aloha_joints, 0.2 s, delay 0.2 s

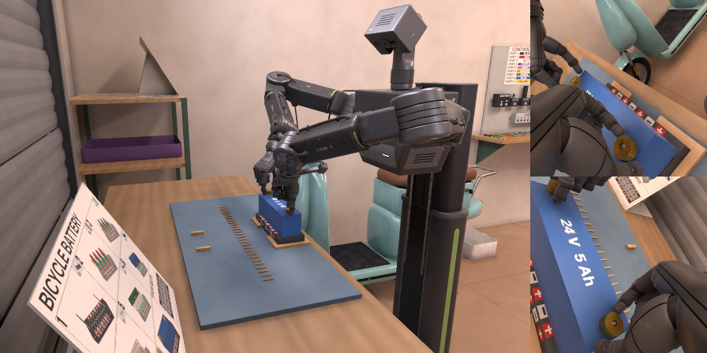R joints 114 45 -126 131 53 -46 68, 437 -90 113, -1 -2 -100, 82 57 -2, 18, tips 12 18 104, 12 61 106, 6 36 58, -8 34 50, -18 33 46. L joints 105 44 -117 107 128 -48 -60, 437 92 112, 0 2 -100, 23 97 2, 17, tips 13 -19 104, 13 -61 105, 5 -36 57, -8 -34 51, -18 -33 46. Torso joints 715. Base. Camera 791 997 461, -29 -92 -26, -95 30 -1
[1.825, 0.768, -2.040, 1.870, 2.238, -0.841, -1.054, 0.22, 0.013, -0.019, 0.104, 0.013, -0.061, 0.105, 0.005, -0.036, 0.057, -0.008, -0.034, 0.051, -0.018, -0.033, 0.046, 1.983, 0.777, -2.195, 2.286, 0.931, -0.796, 1.193, 0.23, 0.012, 0.018, 0.104, 0.012, 0.061, 0.106, 0.006, 0.036, 0.058, -0.008, 0.034, 0.050, -0.018, 0.033, 0.046, 0.715, 0.000, 0.000, 0.000]

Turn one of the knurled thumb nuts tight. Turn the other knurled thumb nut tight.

[2.197, 0.676, -2.493, 2.154, 1.530, -0.293, 0.295, 0.24, 0.013, -0.018, 0.104, 0.013, -0.063, 0.105, 0.005, -0.036, 0.062, -0.009, -0.034, 0.056, -0.018, -0.032, 0.049, 1.970, 0.819, -2.203, 2.087, 1.747, -0.520, -0.156, 0.24, 0.013, 0.017, 0.104, 0.012, 0.062, 0.105, 0.005, 0.037, 0.062, -0.009, 0.033, 0.056, -0.018, 0.033, 0.050, 0.715, 0.000, 0.000, 0.000]
